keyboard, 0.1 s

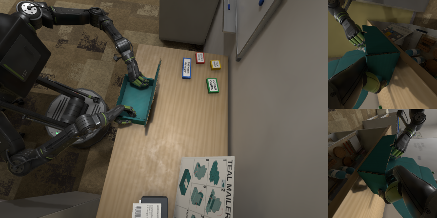R -134 839 283, 72 68 -16, 24 -2 97, 12, tips 13 35 121, 20 63 123, 4 62 122, -13 64 122, -28 66 110. L -72 863 504, 72 68 -15, 20 0 98, 5, tips 13 -34 124, 21 -53 124, 4 -53 124, -13 -57 121, -27 -53 109. Base. Camera 1689, 4 93 37, 100 -4 0

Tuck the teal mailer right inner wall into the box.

R> d1 f1 s1 l1 x12 L> x5 ring 0 1 0
